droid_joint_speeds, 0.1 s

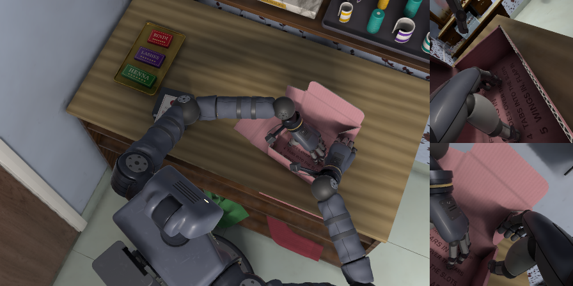R joints 66 41 -71 113 28 -60 57, 598 -79 142, 35 13 -93, 87 31 37, 52, tips 15 13 124, 21 81 125, 4 80 125, -12 81 121, -28 83 110. L joints 60 23 -65 77 82 -62 -37, 577 17 15, 1 -2 -100, -20 98 -2, 95, tips 16 8 124, 21 -99 125, 3 -105 125, -12 -100 121, -28 -100 105. Torso joints 621. Base. Camera -53 -334 1749, 23 31 -92, 74 -67 -4

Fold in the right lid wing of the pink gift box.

[0.19, 0.30, 0.03, 0.39, 0.84, -0.29, -0.36, 0.45, 0.000, 0.000, 0.000, 0.000, 0.000, 0.000, 0.000, 0.000, 0.000, 0.000, 0.000, 0.000, 0.000, 0.000, 0.000, 0.00, 0.01, 0.00, 0.02, 0.00, 0.00, 0.00, 0.17, 0.000, 0.000, 0.000, 0.000, 0.000, 0.000, 0.002, 0.020, 0.000, 0.000, 0.000, 0.000, 0.000, 0.000, 0.000, 0.000, 0.000, 0.000, 0.00]
